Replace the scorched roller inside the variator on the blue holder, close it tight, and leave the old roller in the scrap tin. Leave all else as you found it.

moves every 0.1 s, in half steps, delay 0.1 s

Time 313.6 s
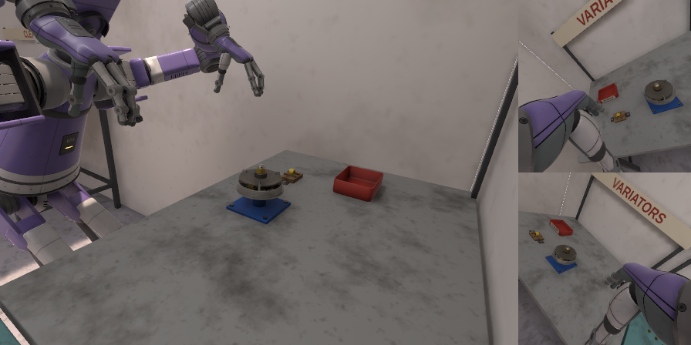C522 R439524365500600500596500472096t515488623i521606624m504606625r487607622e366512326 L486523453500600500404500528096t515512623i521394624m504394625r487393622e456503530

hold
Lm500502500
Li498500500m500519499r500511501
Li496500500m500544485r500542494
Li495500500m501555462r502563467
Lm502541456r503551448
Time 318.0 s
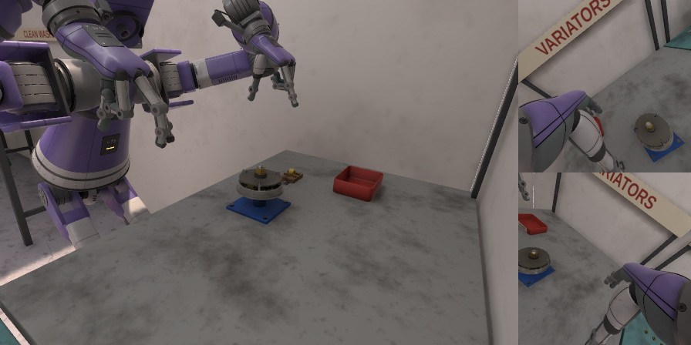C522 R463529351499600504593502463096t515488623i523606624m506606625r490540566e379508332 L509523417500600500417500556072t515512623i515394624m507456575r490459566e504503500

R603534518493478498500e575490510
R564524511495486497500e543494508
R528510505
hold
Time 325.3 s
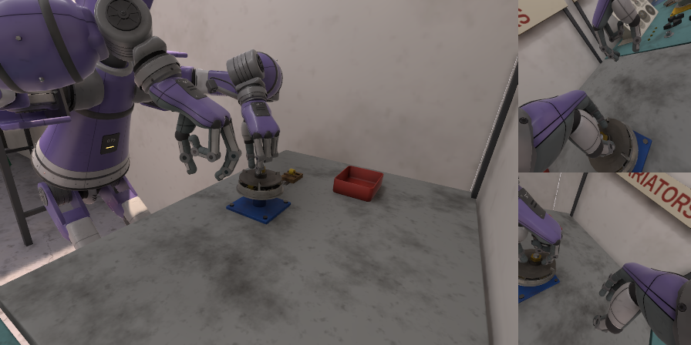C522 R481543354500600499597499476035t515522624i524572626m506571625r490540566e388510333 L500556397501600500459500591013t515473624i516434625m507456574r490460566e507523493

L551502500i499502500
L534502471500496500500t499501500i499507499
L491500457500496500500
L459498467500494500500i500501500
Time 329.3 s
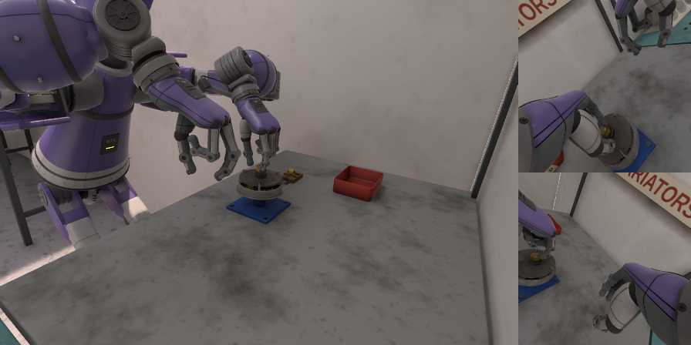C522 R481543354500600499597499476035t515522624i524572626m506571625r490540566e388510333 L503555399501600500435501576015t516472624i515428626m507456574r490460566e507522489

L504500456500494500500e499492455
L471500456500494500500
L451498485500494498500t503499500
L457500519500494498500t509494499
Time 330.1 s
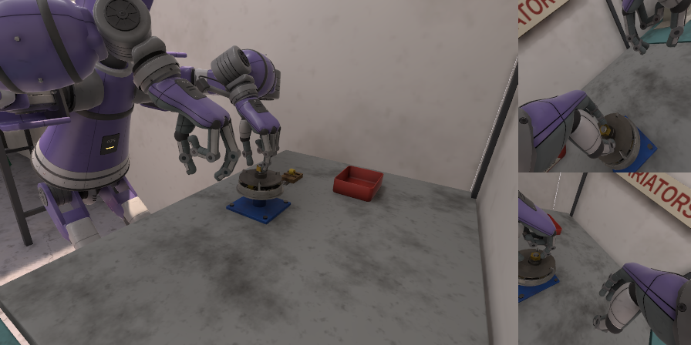C522 R482543354500600499597499476035t515522624i524572626m506571625r490540566e389510333 L504556400500600500428500570015t516473624i515430626m507456574r490460566e507522489

L507500455500494500500t499500500e499494455
L474500453500494500500i500501500e497490447
L454500482500494500500i500499500
L456498515500494498500t508493500
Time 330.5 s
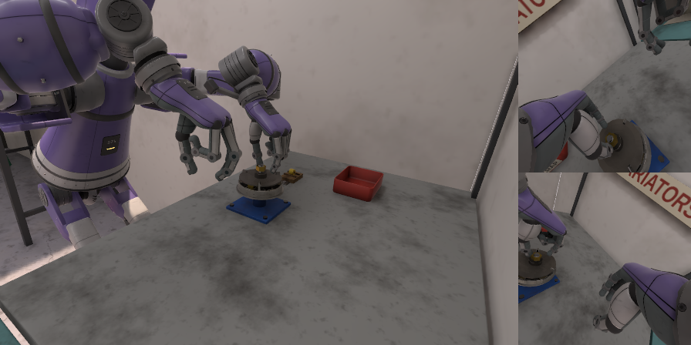C522 R482542354500600499597499476035t515522624i524572626m506571625r490540566e389510333 L504556393500600500425500566018t510479625i515434625m507456574r490460566e506521481

L490500542500494498500
L524500548500494500500t501499500
L546502522500494502500t499500500i499503500
L544502487500494502500i499507499
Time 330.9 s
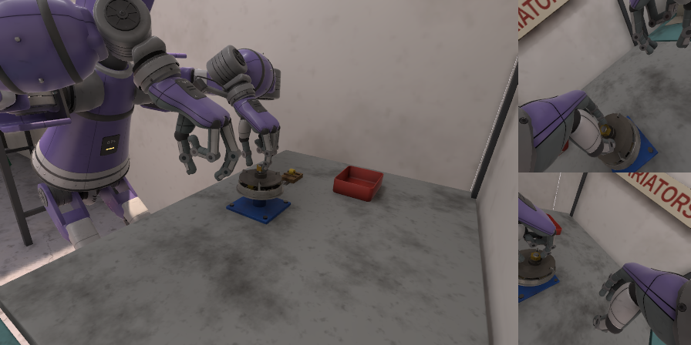C522 R482543354500600499597499476035t515522624i524572626m506571625r490540566e389510333 L504555400501600500422501563014t516472624i515430626m507456574r490460566e507522487

L512500456500494500500e498494457
L475500450500494500500i500501500e494488444
L453498477500494498500
L455498509500494498500t509494499i500499500
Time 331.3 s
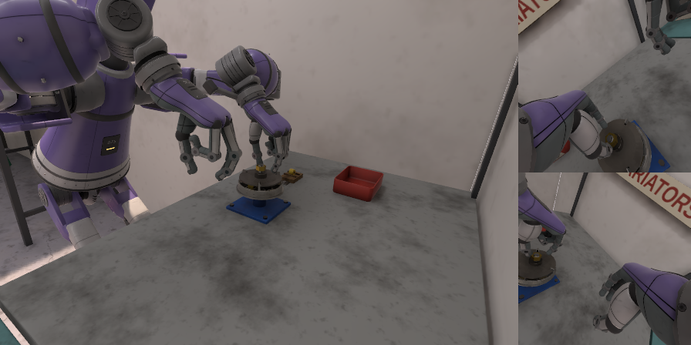C522 R482542354500600499597500476035t515522624i524572626m506571625r490540566e389510333 L506556394500600500420500560018t508478625i515434625m507456574r490460566e506521481

L485502541500494500500t504496499
L521500551500494500500t501499500
L546500528500492500500
L546500493500492502500i500507499
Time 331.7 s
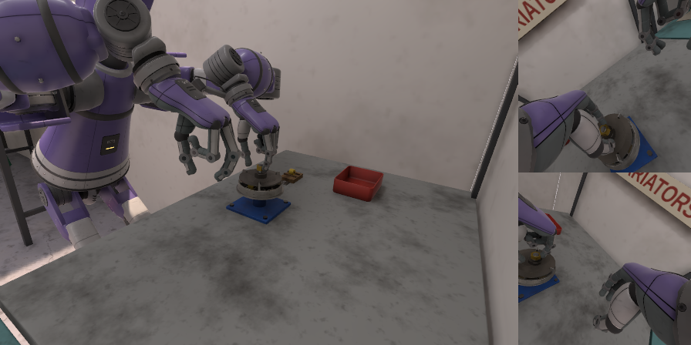C522 R481543354500600499597500476035t515522624i524572626m506571625r490540566e388510333 L502555398501600500418501557015t516472624i515428626m507456574r490460566e507521484

L515500459500494502500t499500500i500503500
L479500449502494500500i500501500
L456500474500494498500e494488458
L453500503498494499500t508494500
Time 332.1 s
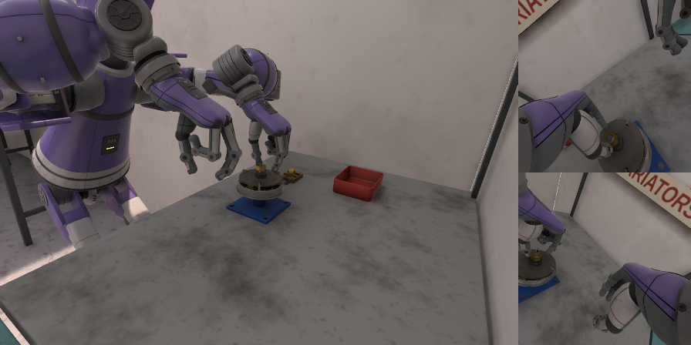C522 R482542354500600499597499476035t515522624i524572626m506571625r490540566e389510333 L505555393500600500415500552018t510478625i515434625m507456574r490460566e506520477

L483500539500494500500
L517500551500494500500t501499500
L543500531502494500500
L545500497500494500500i500507499
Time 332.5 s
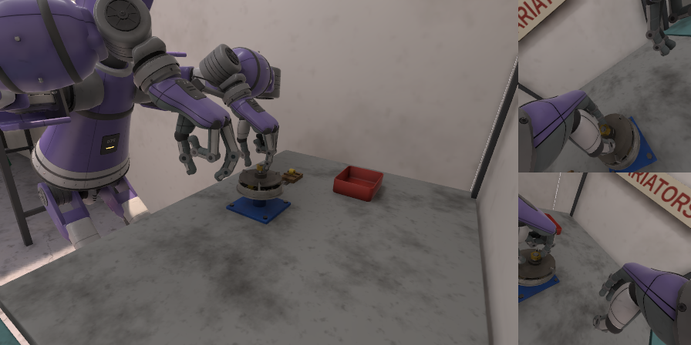C522 R482543354500600499597500476035t515522624i524572626m506571625r490540566e389510333 L503555400501600500413501549014t516472624i515430626m507456574r490460566e507520483

L519500460500494500500i500502500
L487502446500494500500
L459500469500494500500t502499500
L453500501500494500500t507493500e499494486
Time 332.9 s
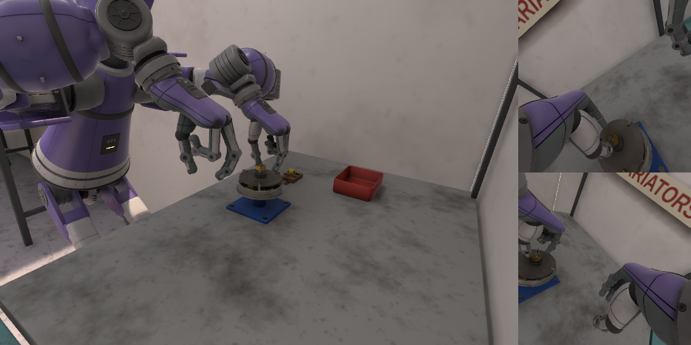C522 R482542354500600499597499476035t515522624i524572626m506571625r490540566e389510333 L505555393500600500411500545018t512478625i515434626m507456574r490460566e505521475

L479500538500494500500e504494524
L511500553500494500500t501499500e508500550
L528500538e506502542
L525502508t499501500i500507499e501500512
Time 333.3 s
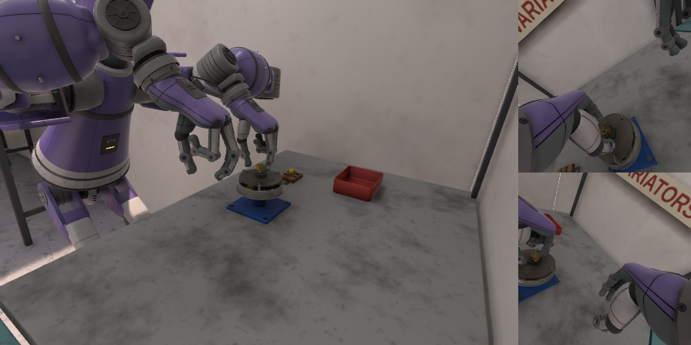C522 R482543354500600499597499476035t515522624i524572626m506571625r490540566e389510333 L503555400501600500409501542014t516472625i515431626m507456574r490460566e506520481

L512498481i500502500
L497500472t499497500i500504500
L493502479t500494500i501506500
L496500493i500507500
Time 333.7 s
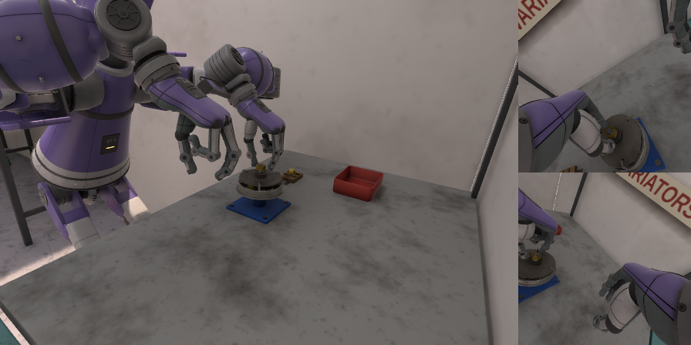C522 R482543354500600499597499476035t515522624i524572626m506571625r490540566e389510333 L504555397500600500409500542010t515471625i515436626m507456574r490460566e506520477

Li500507500
Lt501495498i501506498m500500499
Lt501488496i502511496m500500497r500500498
Lt502481494i503517493r500500497
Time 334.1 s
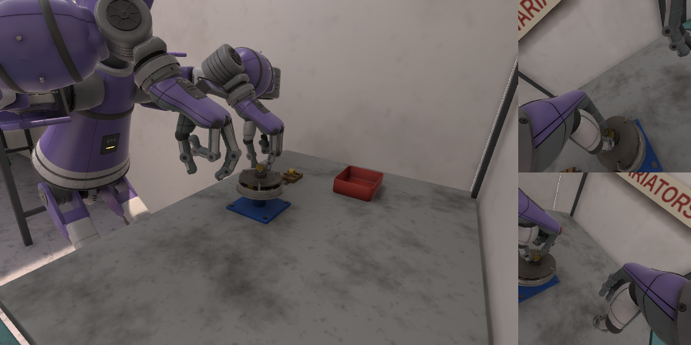C522 R482543354500600499597499476035t515522624i524572626m506571625r490540566e389510333 L504555396500600500409500541007t515469625i515439626m507456574r490460566e506520477

L500498500m500500497
L500488500t501481494i503518493m500500497r500500497
L502476501m500500497r500500497
L513466511500502500500m500500497
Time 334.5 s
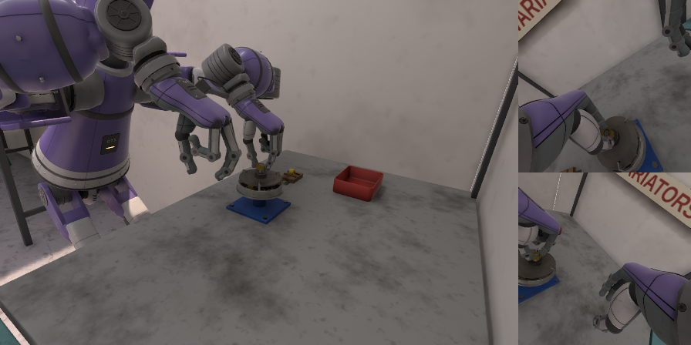C522 R482542354500600499597499476035t515522624i524572626m506571625r490540566e389510333 L504554396501600500409500542005t515468624i515440626m507456570r490460562e506519477

L530466523500504500500t502482494m500500497r500500497
L553480540500508500500
R503500503 L571498553500510500500m500500497r500499497
R511502518 L585514561500512500500e501512588
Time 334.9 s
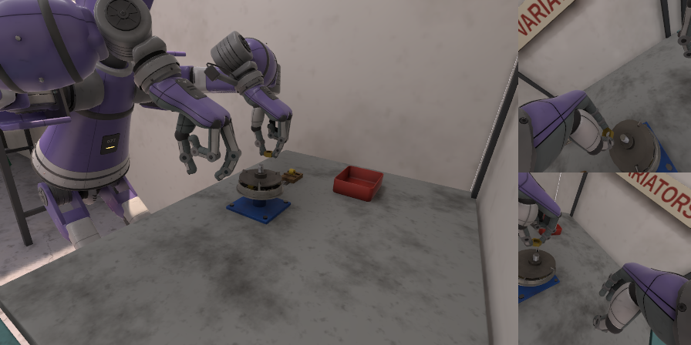C522 R482542354500600499597499476035t515522624i524572626m506571625r490540566e389510333 L512549402501600500411501545005t515468624i516440626m507456567r490460558e507518487

R520504538 L590526566500512500500m500500497e496516594
R531508560 L580552558500512500500m500500497r499499499
R541508576 L565578548500512500500
R549512591 L547594534500510500500
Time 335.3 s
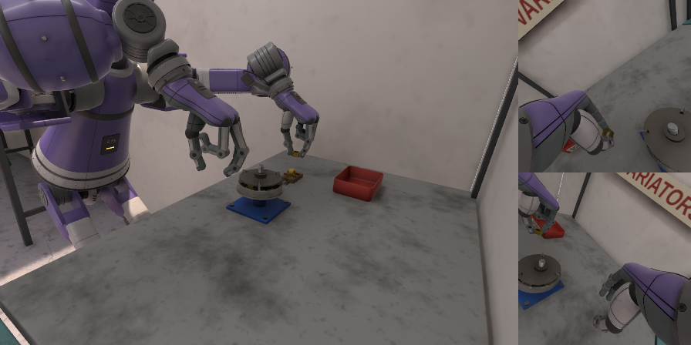C522 R486543363501600499597499476035t515522624i524572626m506571625r490540566e398509336 L529556414500600500415500553005t515468624i516440626m507456563r490458556e505524503

R553512598 L528588522500506500500
R554514604e590486546 L513576511
R553512600e584488549 L505564505500502498500
R547510589e574490550 L500546500
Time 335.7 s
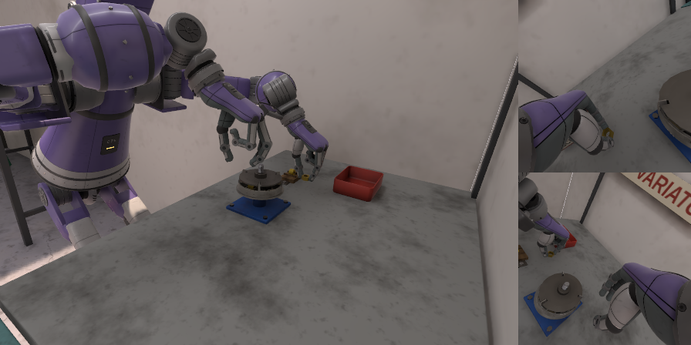C522 R497546383500600499597500476035t515522624i524572626m506571625r490540566e415507345 L534573418500600501417500556005t515468624i516440626m507456563r489458556e504531508

R538514571 L500530500
R523522544 L500514498
R509526520
R503518503
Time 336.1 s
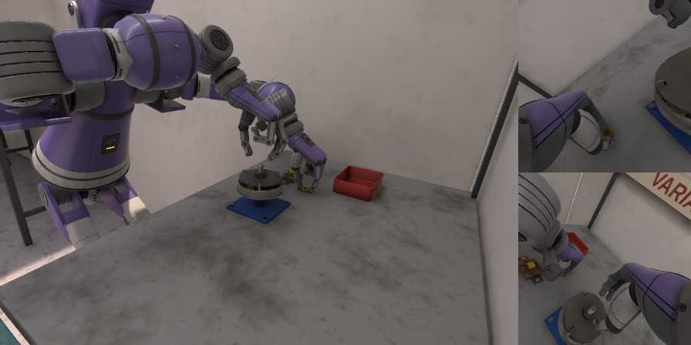C522 R504550396500600499597500476035t515522624i524572626m506571625r490540566e424507351 L534579418501600500418501557005t515468624i516440625m507456563r489458556e504532508

hold
hold
hold
R498514500 Lt501491497i502509497
R498526500502500500500 L500500500t500501500i500501500
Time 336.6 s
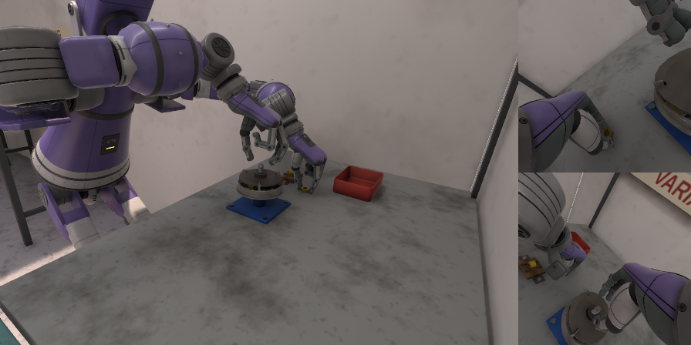C522 R504551396500600499597499476035t515522624i524572626m506571625r490540566e424508350 L534579418501600500418501557005t515468624i516440626m507456563r489458556e504532508

R500534500 L500498500i500499500
R500534500 Lt500501500i499498500
R500526500 L500498500t500501500i500498500
R500518500t500502501i500496500m500498501 Lt500502500i500498500
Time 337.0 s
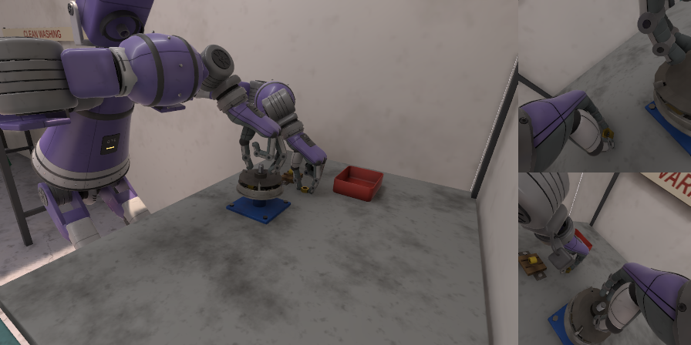C522 R504558396500600500597500476035t515522624i524572626m506571625r490540566e424512350 L534578418501600500418501557009t515470625i515437626m507456563r489458556e504532508

R500510500t500504501i500494500m500496501 Lt500507500i500492500m500500503r500501504
Rt500505500i500494500m500495500 Lt500506500m500501504r500501505
R500504500500502502500t500507500i500494500m500494500 Lm499501509r501501505
Rt500507500i500494500m500494500 Lr501501505
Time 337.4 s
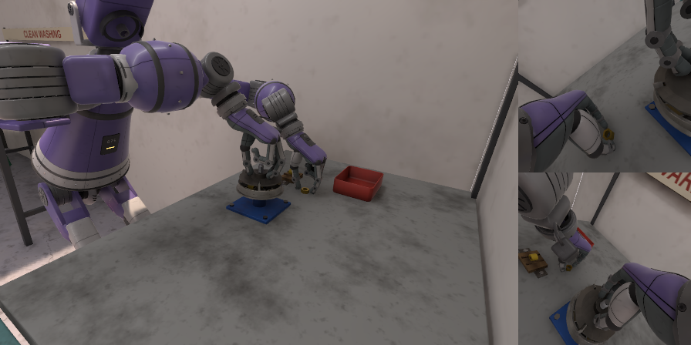C522 R504559396501600500597499476027t515525625i524566626m506567625r490540566e424512350 L534578418501600500418501557018t515476625i515430626m507456566r489459560e504532508

Ri500499500m500495500 Lm500500506r500501505
Rt500503499i499497499m500499499 Lm500500502
Rt501510497i499494498m500496498r500500498 Lm500500502r500500502
Rt501518494i498490497m500493496r500500497
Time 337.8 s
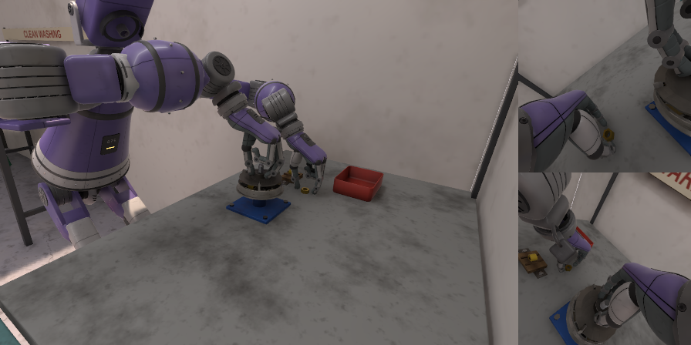C522 R504559396500600500597500475023t515527625i524565626m506564625r490540566e424512350 L534578418501600500418501557019t515477625i515429626m506457573r490460566e504532508

R500502500t502522493i498488496m500490496 L500498500
R500490500r500500497 L500488500
R500474498r500500497 L500478500m500499501
R500448500 L500466500e502478501
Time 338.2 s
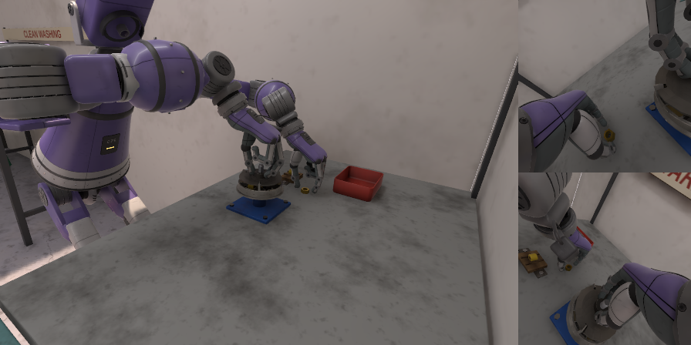C522 R504558396500600501597500475020t515528624i524564625m506564625r490540563e424512350 L534577418501600500418501557019t515477625i515429626m506457574r490460566e504532508

R497432495r500500497 L500456500
R482426469 L498446500
R466438438r500501497 L496442499
R450460407 L492434494
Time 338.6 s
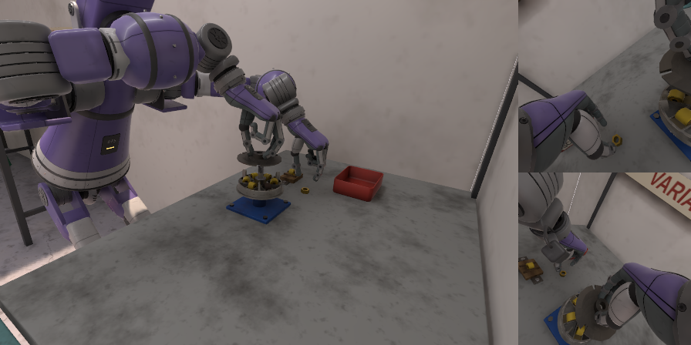C522 R501544390500600500597500475020t515528624i524564625m506564625r490540559e419505347 L534566418501600500418501557019t515477625i515429626m506456574r490460566e505527507

R442486391 L487434489
R439498385r500501498 L485440487
R440500391e407512459 L482450486
R449500410e419508471 L483460488
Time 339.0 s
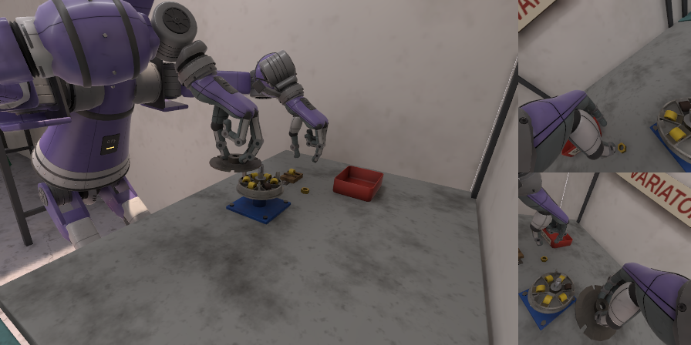C522 R489543368500600501597500475020t515528624i524564625m506564625r490542556e400508337 L531554416501600500418501557019t515477625i515429626m506456574r490460566e505522504

R458498422r500502499 L483468490
R470500446 L487478491e501484489
R480496462 L492482494
R491500482
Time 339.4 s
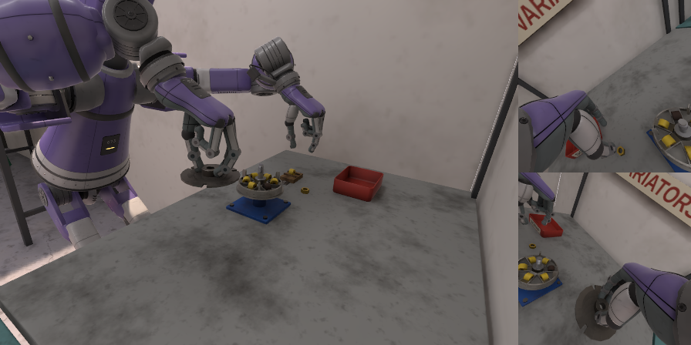C522 R482542355500600501597500475020t515528624i524564625m506564625r490544555e389509334 L528548414501600500418501557019t515477625i515429626m506456574r490460566e506519502

hold
L500500500
R500498500
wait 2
L494500491500516500500t501494500i500507500
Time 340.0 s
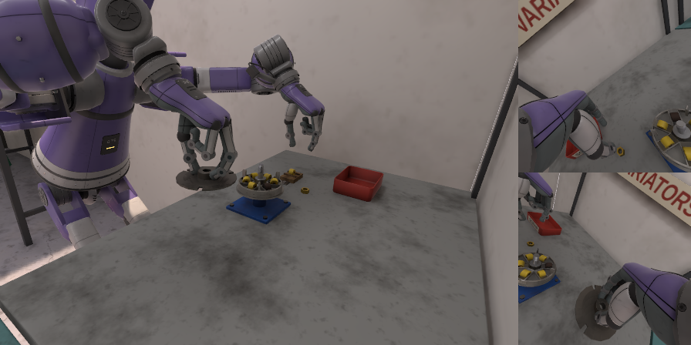C522 R481543354500600500597500475020t515528624i524564625m506564625r490544555e388510333 L528548414501600500418501557019t515477625i515429626m506456574r490460566e506519502

L486502483500536500500
L478504477500556500500t500494500
L474504471500572500500t500494499i500506499m500500499
L471504466500584502500t500499500i500501500m500501500
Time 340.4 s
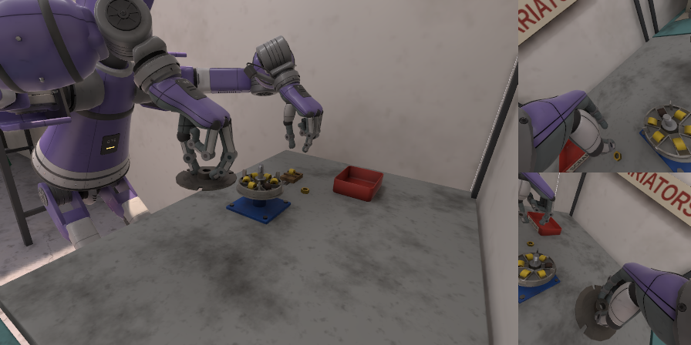C522 R481543354500600500597500475020t515528624i524564625m506564625r490544555e389510333 L525548410501600500437500578010t515471625i515435626m506456574r490460566e506521502

L471502464500590502500m500501500
L471504466500590500500m500500501
L471504468500592498500e505512452
L471504468500592500500e504504439
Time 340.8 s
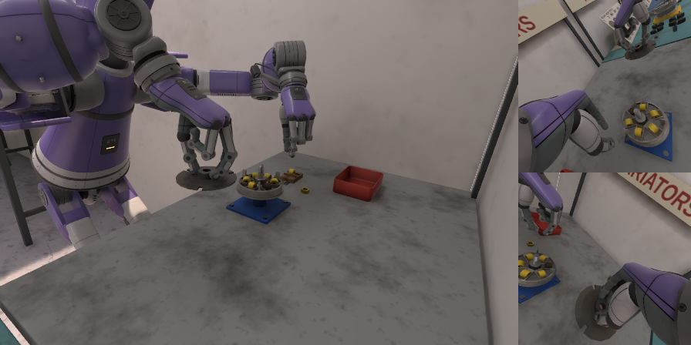C522 R481543354500600500597500475020t515528624i524564625m506564625r490544555e389510333 L519549403500600500494500600009t515470625i515436626m506457575r490460566e507524495

L471504466500592500500
L469504464500592500500
L469504464500592500500
L471504468500582500500
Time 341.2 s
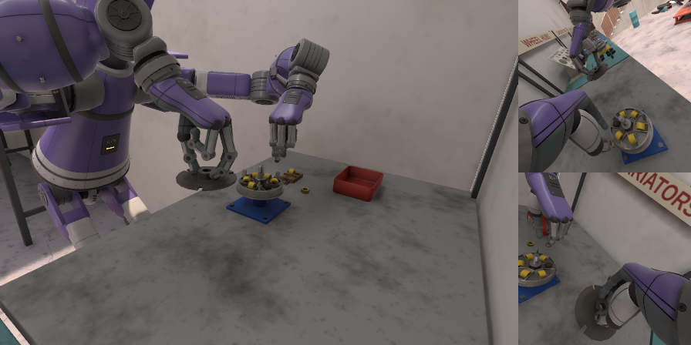C522 R481543354500600500597500475020t515528624i524564625m506564625r490544555e389510333 L512550396500600500556500583009t515470625i515436626m506457575r490460566e506524477

L474502471500572498500
L478502477500556498500
L484502483500538498500
L492500492500518500500
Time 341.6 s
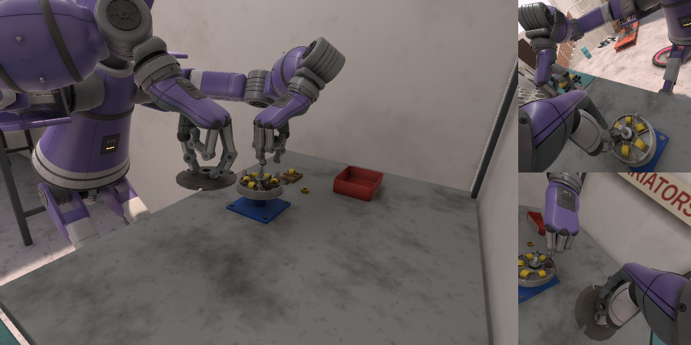C522 R481543354500600500597500475020t515528624i524564625m506564625r490544555e389510333 L508550391500600500586500551009t515470625i515436626m506457575r490460566e503523464

L500500498
hold
hold
L500518500
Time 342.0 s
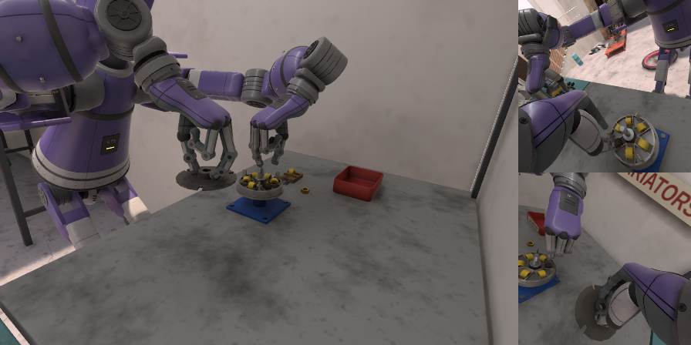C522 R481543354500600500597500475020t515528624i524564625m506564625r490544555e389510333 L507551390500600500590500544009t515470625i515436626m506457575r490460566e502522461

L500536500e503514505
L500550500e502522510
L500550500e502524508
L500544500e501522504
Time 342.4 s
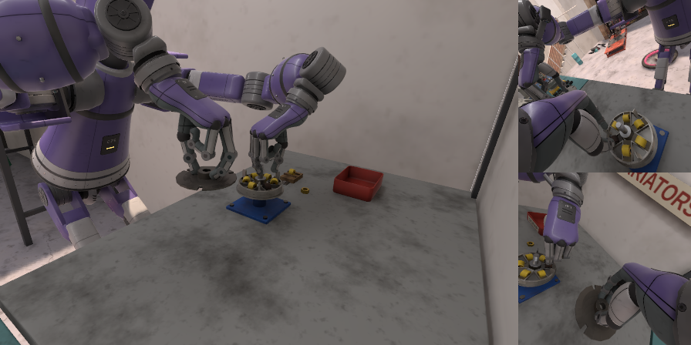C522 R481543354500600500597500475020t515528624i524564625m506564625r490544555e389510333 L507558390500600500590500544009t515470625i515436626m506457575r490460566e502527462

L500530500t500496500i500505500
L500516500t500494500i501507500
Lt500494500i501507500
L500502500t500497500i500502500
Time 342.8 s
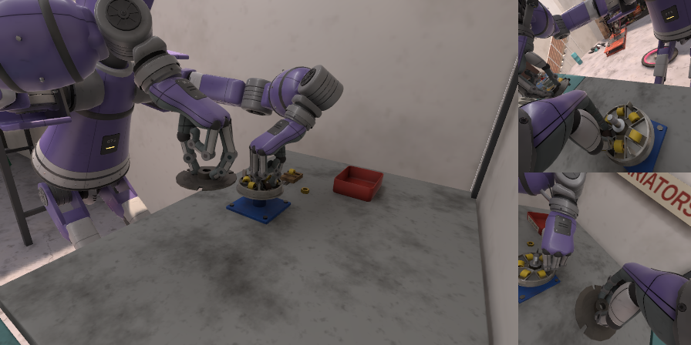C522 R481543354500600500597500475020t515528624i524564625m506564625r490544555e389510333 L507563390500600500590500544004t515467625i516440626m506457575r490460566e502529463

Lt500496499i501506498m500500499
Lt500491497i501511496m500500497r500500497
Lt501488496i502514495
L500498500t501488496m500500497r500500497
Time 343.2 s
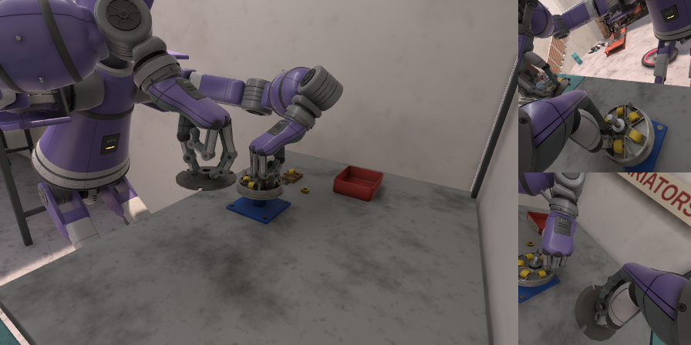C522 R481543354500600500597500475020t515528624i524564625m506564625r490544555e389510333 L507563390500600500590500544002t515466625i516442626m506456573r490460564e502529463

L502486500t501487496m500500497r500500497
L502468500m500500497
L502444501500498500500m500500497r500500497
L506426507500492500500
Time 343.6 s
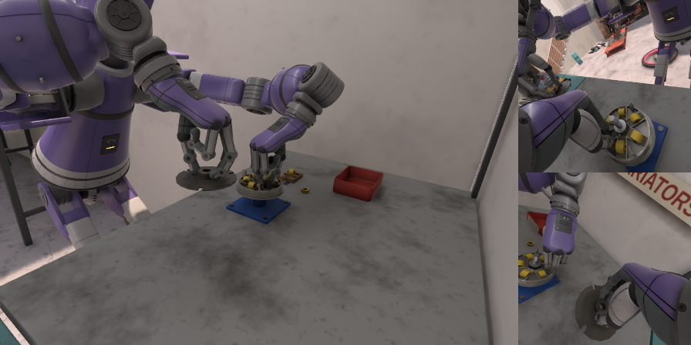C522 R481543354500600500597500475020t515528624i524564625m506564625r490544555e389510333 L507561390500600500590500544002t515466624i516442626m506456570r490460561e502527462

L529430524502466500500m500500497r500499497
L556450542500440500500e524480572
L573474554500424500500e524492599
L574492556500418500500t502488496m500500497r500499498e519502602
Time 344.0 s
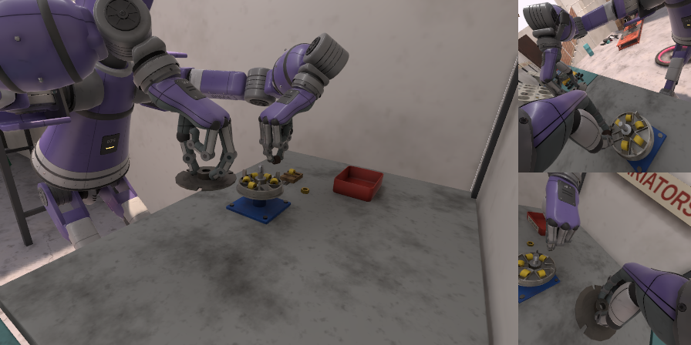C522 R481543354500600500597500475020t515528624i524564625m506564625r490544555e388510333 L513548394501600500578499563002t515466624i516442626m507456567r490459558e504522469

L574500556500416500500e512502600
L575502554498418500500
L576506551498418500500m500499498r500499499
L578516549500418500500
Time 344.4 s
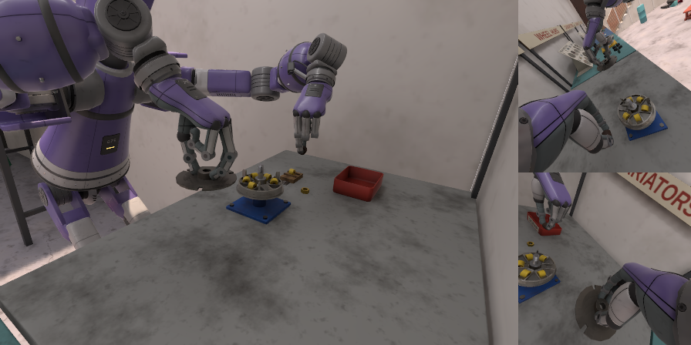C522 R481543354500600500597500475020t515528624i524564625m506564625r490544555e388510333 L530547407500600500522500597002t515466624i516442626m507456564r490458556e507522493

L581524544500416500500
L579528538500418498500
L579532536500416498500e496496532
L577532535500418500500
